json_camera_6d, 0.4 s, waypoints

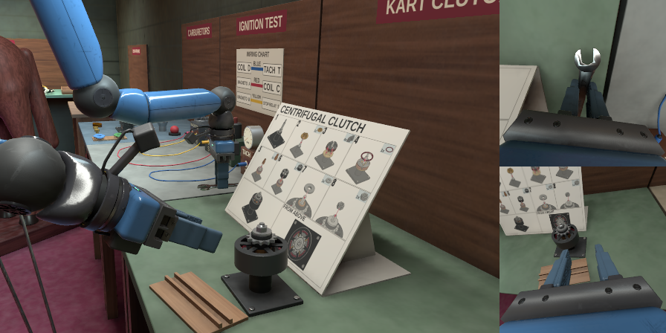R -66 87 566, 71 35 60, 57 21 -80, 44. L -77 44 1182, -2 97 25, -27 -25 93, 18. Base. Camera 1234, 2 -97 -25
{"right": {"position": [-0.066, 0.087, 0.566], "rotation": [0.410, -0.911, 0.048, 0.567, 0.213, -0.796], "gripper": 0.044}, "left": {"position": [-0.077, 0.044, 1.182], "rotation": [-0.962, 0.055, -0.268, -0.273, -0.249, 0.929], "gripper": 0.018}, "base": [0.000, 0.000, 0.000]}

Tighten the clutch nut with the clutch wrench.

{"right": {"position": [-0.066, 0.087, 0.566], "rotation": [0.411, -0.910, 0.049, 0.566, 0.213, -0.796], "gripper": 0.044}, "left": {"position": [-0.126, -0.009, 1.127], "rotation": [-0.875, 0.108, -0.473, -0.485, -0.228, 0.844], "gripper": 0.006}, "base": [0.000, 0.000, 0.000]}
